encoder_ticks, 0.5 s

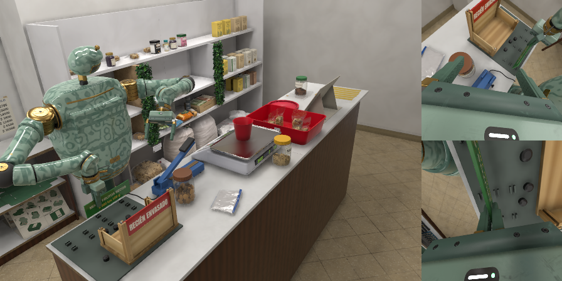R joints 66 59 -90 132 96 -100 16, 297 -225 97, 1 0 -100, 100 0 1, 4. L joints 88 57 -81 132 100 -62 31, 388 90 307, 31 -62 -72, -90 -45 0, 110. Torso joints 529. Base. Camera 1421 -817 942, -56 70 -44, 79 61 -5
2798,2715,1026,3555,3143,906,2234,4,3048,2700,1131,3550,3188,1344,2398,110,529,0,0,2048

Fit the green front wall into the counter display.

2917,2658,1085,3358,3329,839,2106,0,3048,2699,1131,3549,3188,1344,2397,110,529,0,0,2048
